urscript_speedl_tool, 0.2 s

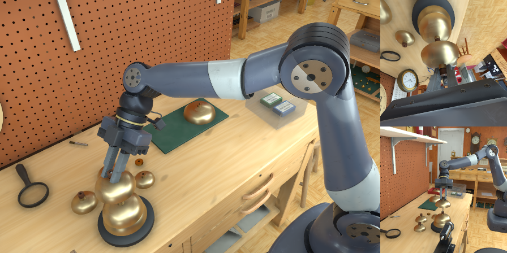R -189 512 405, -37 77 -52, 83 1 -56, 17. Base. Camera 715, -2 67 74, 100 2 0

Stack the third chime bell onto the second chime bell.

speedl(in_tool([0.011, 0.000, 0.013, 0.00, 0.00, 0.00]), a=5)
rq_move(255)
set_base([0.000, 0.000, 0.00])
